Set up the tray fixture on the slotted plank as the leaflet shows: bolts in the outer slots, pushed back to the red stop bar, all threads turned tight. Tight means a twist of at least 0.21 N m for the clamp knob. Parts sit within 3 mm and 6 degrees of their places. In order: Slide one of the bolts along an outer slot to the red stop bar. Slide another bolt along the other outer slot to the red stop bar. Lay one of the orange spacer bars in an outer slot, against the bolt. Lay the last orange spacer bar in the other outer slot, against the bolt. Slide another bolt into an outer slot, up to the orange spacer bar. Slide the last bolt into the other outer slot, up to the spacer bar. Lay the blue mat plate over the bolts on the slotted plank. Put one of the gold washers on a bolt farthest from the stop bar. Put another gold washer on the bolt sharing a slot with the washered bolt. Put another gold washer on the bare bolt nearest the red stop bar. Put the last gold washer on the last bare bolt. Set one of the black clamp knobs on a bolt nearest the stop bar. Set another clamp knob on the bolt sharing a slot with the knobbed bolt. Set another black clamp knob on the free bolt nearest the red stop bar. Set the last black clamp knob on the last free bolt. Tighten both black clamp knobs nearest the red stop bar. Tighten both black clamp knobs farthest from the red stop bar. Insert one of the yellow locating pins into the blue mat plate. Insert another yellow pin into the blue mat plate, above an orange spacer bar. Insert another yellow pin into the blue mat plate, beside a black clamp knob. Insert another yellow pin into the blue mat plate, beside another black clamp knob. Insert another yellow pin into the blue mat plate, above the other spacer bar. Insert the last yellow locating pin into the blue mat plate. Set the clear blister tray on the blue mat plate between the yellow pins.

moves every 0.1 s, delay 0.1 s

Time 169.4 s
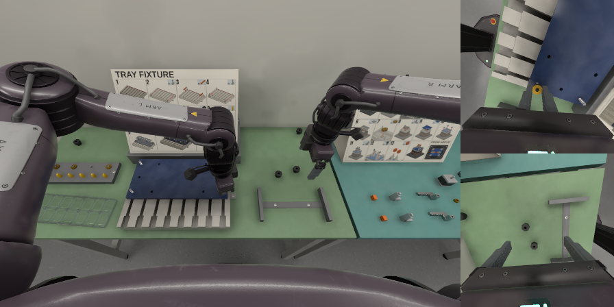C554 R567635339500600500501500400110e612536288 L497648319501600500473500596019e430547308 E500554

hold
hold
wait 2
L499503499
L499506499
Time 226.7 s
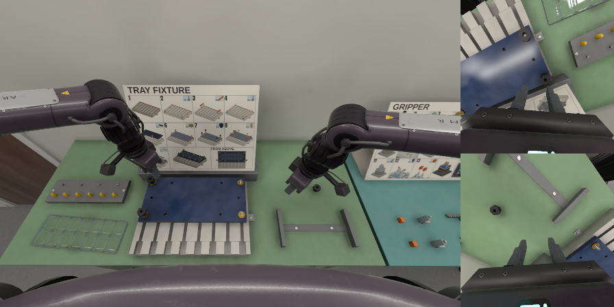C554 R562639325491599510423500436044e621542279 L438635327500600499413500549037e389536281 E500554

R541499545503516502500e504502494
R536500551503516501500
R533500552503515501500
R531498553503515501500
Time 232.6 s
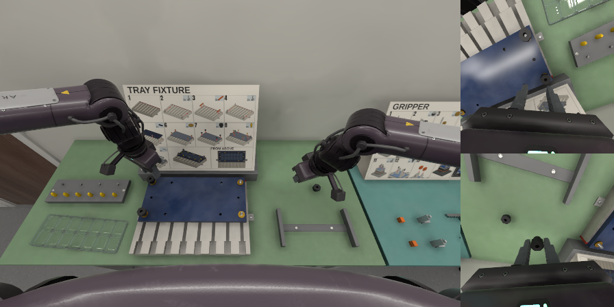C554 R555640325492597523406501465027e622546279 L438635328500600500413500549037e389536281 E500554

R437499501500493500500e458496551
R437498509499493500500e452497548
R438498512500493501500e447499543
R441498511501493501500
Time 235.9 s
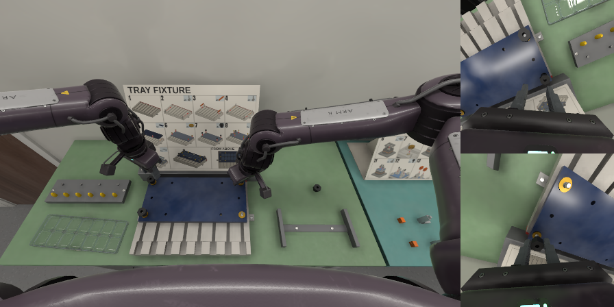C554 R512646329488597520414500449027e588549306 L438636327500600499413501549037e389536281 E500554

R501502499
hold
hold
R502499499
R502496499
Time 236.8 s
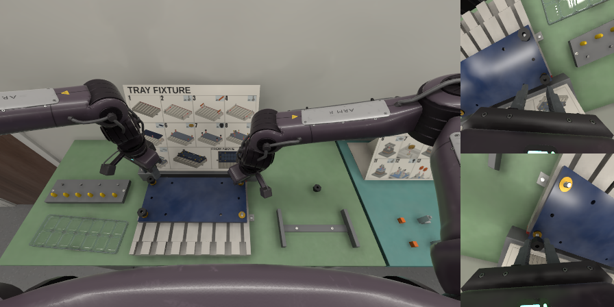C554 R513645329488597520414500450027e589548306 L438636327500600499413501549037e389536280 E500554

R501503499
R501502499
R501502499
hold
hold
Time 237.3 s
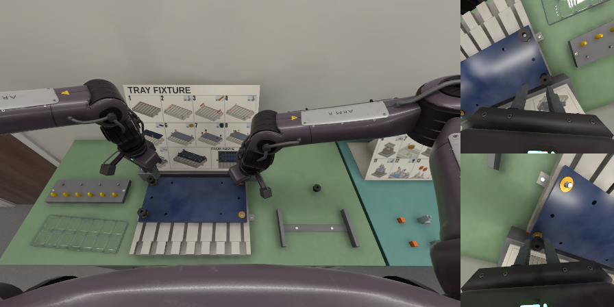C554 R513646329488597521414500450027e589549306 L438636327500600499413501549037e389536281 E500554

R501499499
R501497499
hold
R500499499
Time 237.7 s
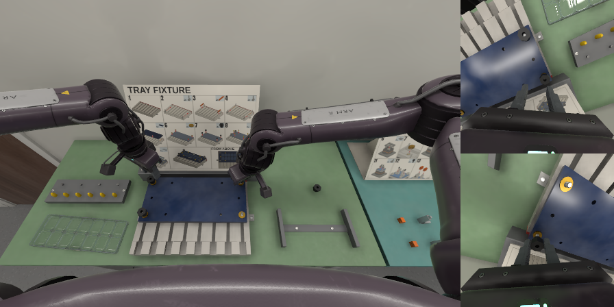C554 R513645329488597520414500450027e589548306 L438636327500600499413501549037e390536280 E500554

R500501499
R501502499
R501502499
R501502499
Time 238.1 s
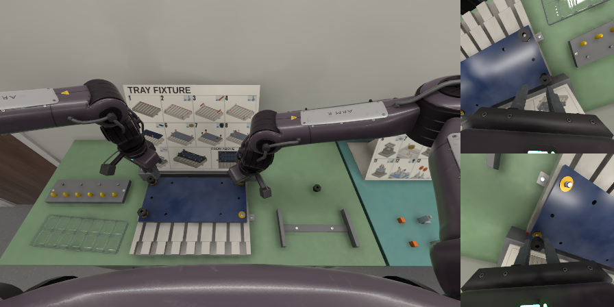C554 R512646329488597520414500450027e588549306 L438636327500600499413501549037e389536281 E500554

hold
R501500499
hold
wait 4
R502500499
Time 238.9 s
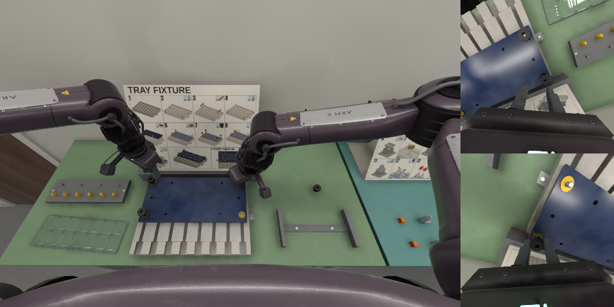C554 R512647329488597520414500450027e588549306 L438636327500600499413501549037e389536280 E500554

hold
hold
hold
R501502498
R501505498500500500511
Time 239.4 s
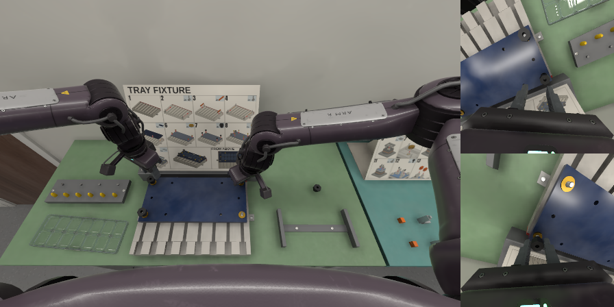C554 R513647329488597520414500450027e589550306 L438636327500600499413501549037e389536281 E500554

R501504499
R501502499
hold
hold
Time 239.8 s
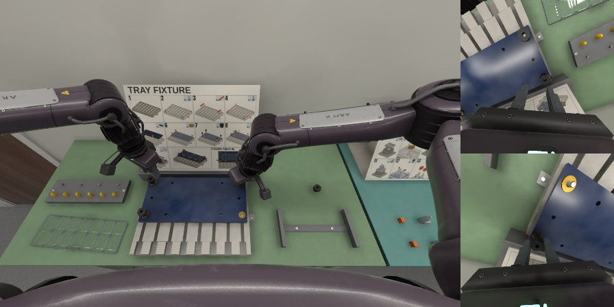C554 R513649329488597520414500450038e588551306 L438636327500600499413501549037e390536281 E500554

hold
R501497499500500500506
R505485499e504490498
R513474499499500499500e511481494
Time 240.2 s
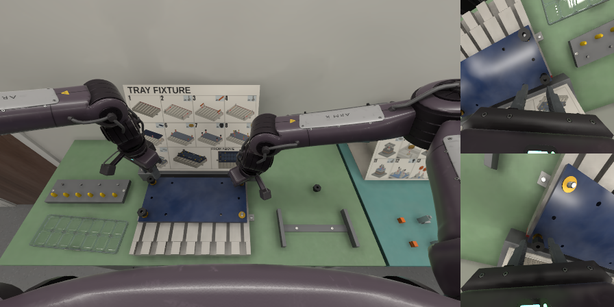C554 R513648329488597520414500450044e589549305 L438636327500600499413501549037e389536280 E500554

R533478499498500498500
R551488498496500498500
R560495498495500498500
R563499499495500497500e537493472
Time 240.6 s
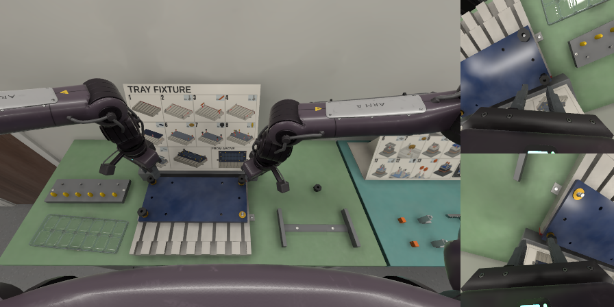C554 R530639329490598516414500450044e605543297 L439635327500600499413501549037e390536280 E500554

R562500499495500497500
R561499499495500497500
R561500498494500496500
R560500498494500496500
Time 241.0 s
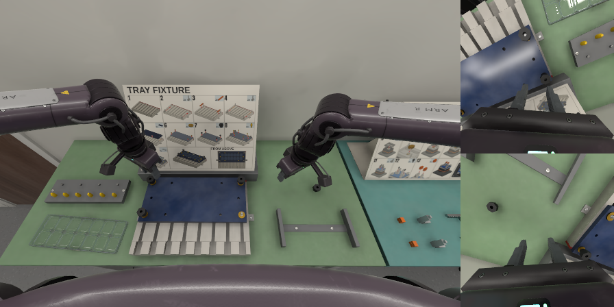C554 R557640329495600508414500449044e618543283 L438635327500600499413501549037e389536281 E500554

R558504498495500497500e514499480
R553510498495500497500
R538519499
R522528499499500498500
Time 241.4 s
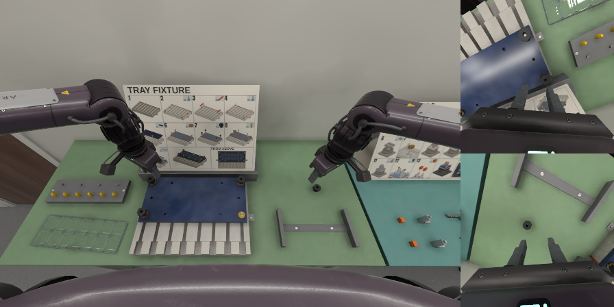C554 R581643329499600500414499449044e624544276 L438635327500600499413500549037e389536281 E500554

R510530499
R502526500
R500515499
hold
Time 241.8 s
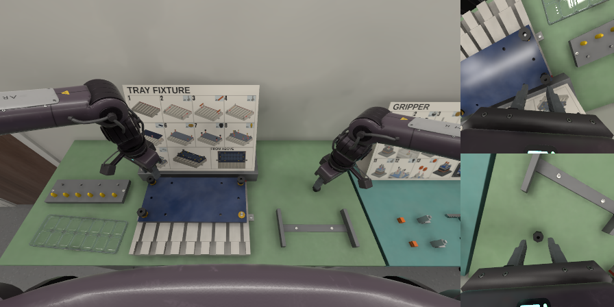C554 R585656329500600500414500449044e623548277 L438636327500600499413500549037e389536280 E500554

hold
hold
hold
hold
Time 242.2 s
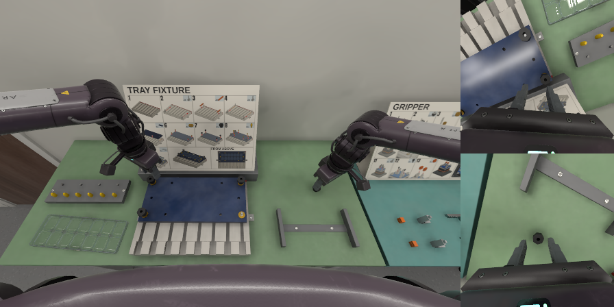C554 R585656329500600500414500449044e623548278 L438635327500600499413500549037e389536281 E500554

R498499500
hold
hold
hold
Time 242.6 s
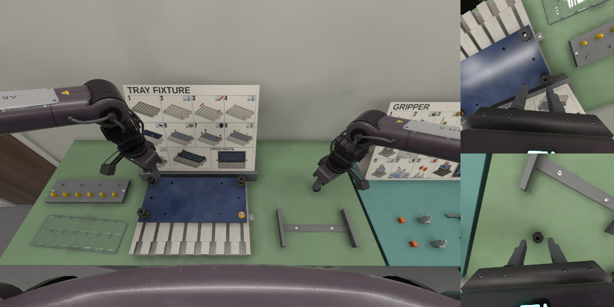C554 R585656329500600500414500449044e622548278 L438636327500600499413500549037e389536281 E500554

R499512499
R498523499
R499521500e494513508
R500511500500500501460e497510504
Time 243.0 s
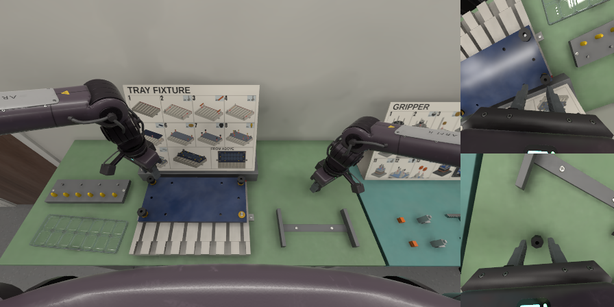C554 R584663329501600500414500449044e621552280 L438636327500600499413500549037e389536281 E500554

R500504499500500501460
R500500498500500500460
hold
R500499499500500500460
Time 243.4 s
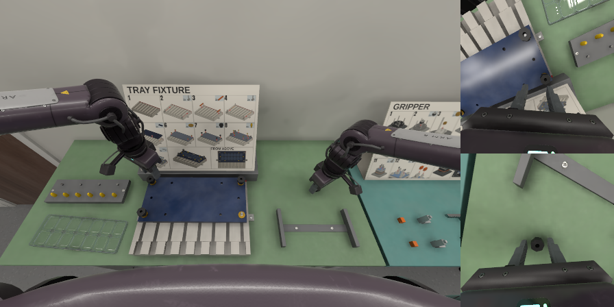C554 R584664329500600499414500449027e621552280 L438635327500600499413500549037e389536281 E500554

hold
hold
hold
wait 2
R499485499500499500500
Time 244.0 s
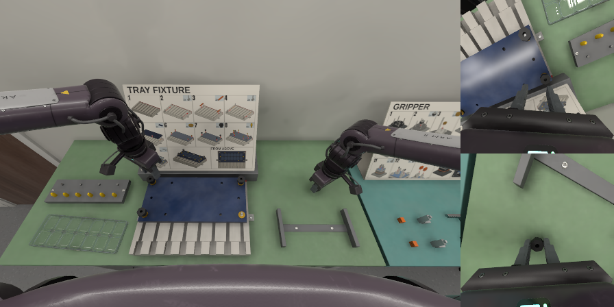C554 R584664329500600499414499449026e621552280 L438635327500600499413500549037e389536281 E500554

R499469499500497500500
R499461499500497500500
R496460497500497500500
R485464493500496500500
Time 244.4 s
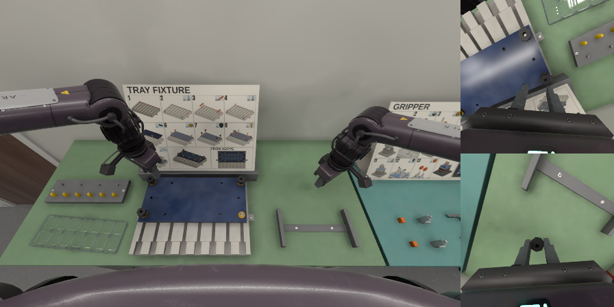C554 R583647329500600500417500445026e624547276 L438635327500600499413500549037e389536281 E500554

R472471489500495500500e497488505
R459482484500495499500e489492516
R449492481500496499500e485496523
R446497479499496500500e479500528
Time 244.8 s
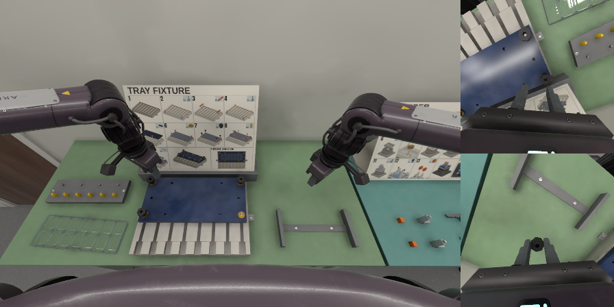C554 R567640323501600500420501440026e620544280 L438636327500600499413500549037e389536281 E500554

R445498479499496501500e476498530
R446499478500496501500
R446498479500496500500
R446499478500496500500
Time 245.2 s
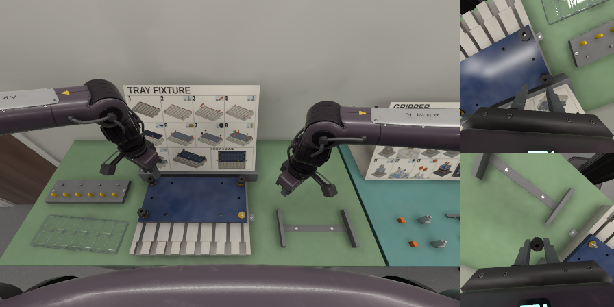C554 R543640313501600500424500435026e608544294 L438636327500600499413500549037e389536281 E500554

R446498479500496501500e454492531
R447498479500496501500e451490528
R450498480500496500500e450496524
R459499482500496500500
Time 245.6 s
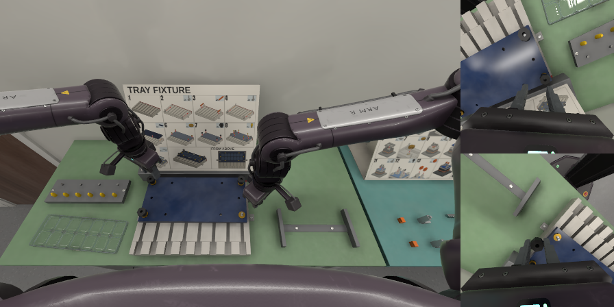C554 R520640304501600500428500430026e587542306 L438636327500600499413501549037e390536281 E500554

R471499487
R486499494500499501500
R497499498
hold
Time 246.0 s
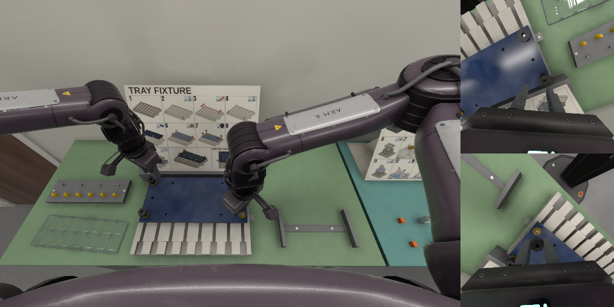C554 R512640301500600500430500429026e579543309 L439636327500600499413501549037e390536281 E500554

hold
hold
hold
R501500499
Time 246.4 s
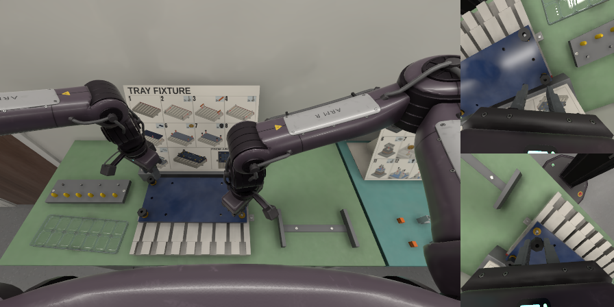C554 R511640301500600500430500429026e579543309 L438636327500600499413501549037e390536281 E500554

R502500498
hold
hold
hold
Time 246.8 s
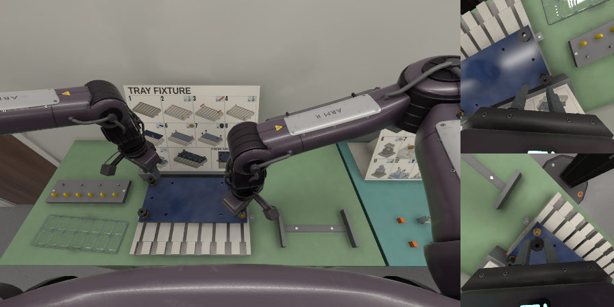C554 R512640301500600500430500429026e579543309 L438636327500600499413501549037e390536281 E500554

R503505498
R504511496
R504513496
R503513498
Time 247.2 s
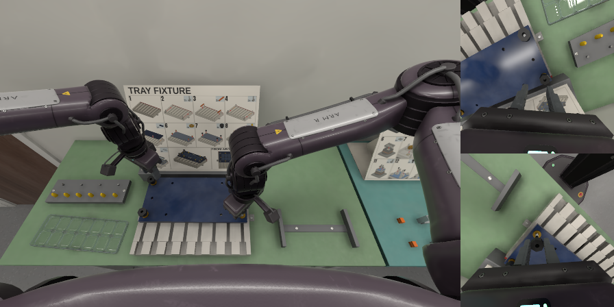C554 R513644300500600500430500429026e579546309 L438636327500600499413501549037e390536281 E500554

R501510499
R500507499
R501503499
hold
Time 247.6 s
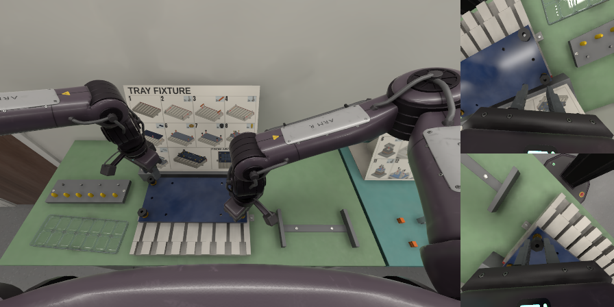C554 R513647300500600500430500429026e579548309 L438636327500600499413501549037e390536281 E500554

hold
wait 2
R501503499
R501506499500500500512
R501504499
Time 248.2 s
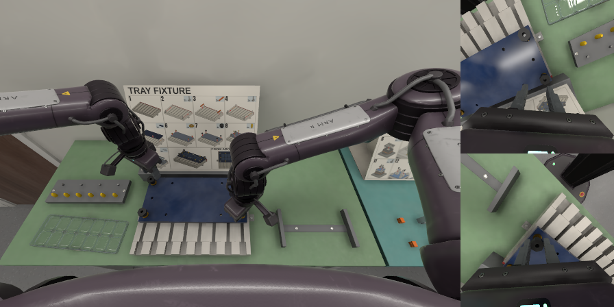C554 R513648300500600500430500429026e579549309 L438636327500600499413501549037e390536281 E500554

hold
hold
R501498500500499500504 L500500499500498500504
R501487502500494500500 L495505499500489500500
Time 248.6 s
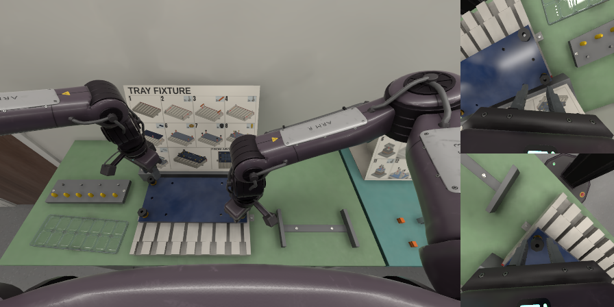C554 R513649300500600499430500428042e579549309 L438636327500600499413501549037e390536281 E500554

R500477504500486500500 L489510500500480500500
R500482504500471500500e500480499 L488516500500476500500
R501491505500457500500e498482499 L489521500500477500500
R501495506500450500500e496486499 L493522499500482500500
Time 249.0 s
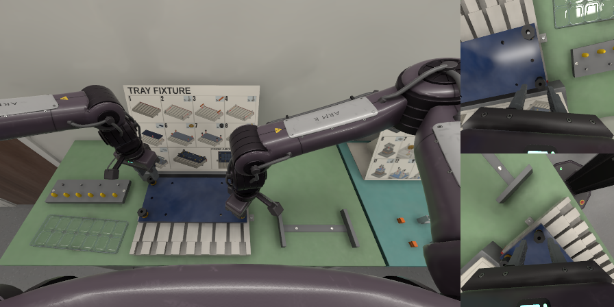C554 R513641302501600500466500406042e579541309 L433643328501600499401501517041e388541279 E500554

R501496508500449501500e498486499 L498519499500487500500
R501497509500449500500e496485499 L501511499
R501497510500448500500e494486499 L501503499
R501498510500448500500e495488499 L500499498501500500500
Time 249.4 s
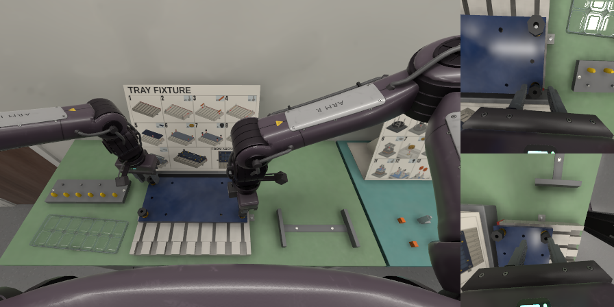C554 R513640306501600500534499406042e577534308 L432648328501600499400501505041e388543280 E500554

R501498512500449501500e495486498 L500498499
R501499513500449501500
R501499513500448500500
R501499513501448500500
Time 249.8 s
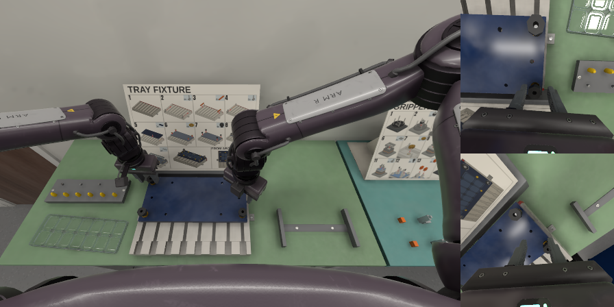C554 R513639312500600499591500458042e574528307 L432648328501600500400501505041e388543280 E500554

R501499511501449501500e490487498
R501499511500449501500e489487498
R501500512500449500500e487488498
R501501512500449500500e491495499
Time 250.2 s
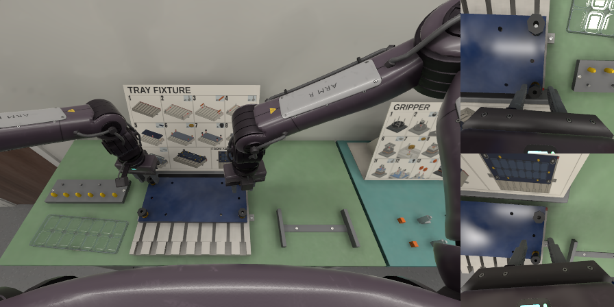C554 R513640318500600500594500535042e569523306 L432649328501600500400501505041e388543280 E500554

R501501511500448500500e497502501
R502501510500448501500e500505502
R502502509500449501500e500505502
R501503508500449500500e499507503
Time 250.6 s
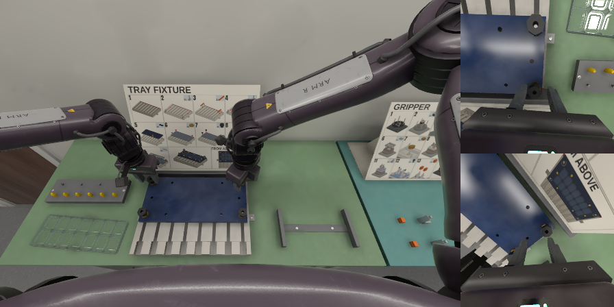C554 R513641323500600499540501592042e569524306 L432648328501600500400501505041e388543280 E500554

R501503507501449500500e498508503
R501503506500451500500e501509503
R501505505500455500500e498508503
R501513505500465501500e497513504
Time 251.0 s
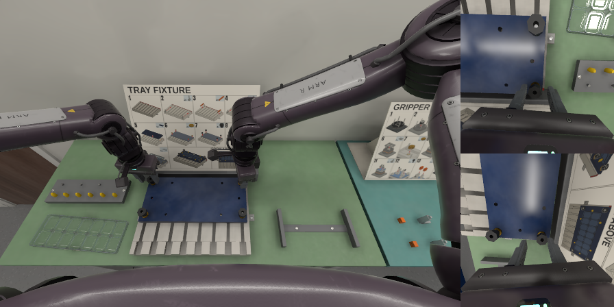C554 R513642327500600499466501594042e569527308 L432649328501600500400501505041e388543280 E500554

R501520506500477501500e496517505
R501514504500489500500e496513504
R501504501
hold
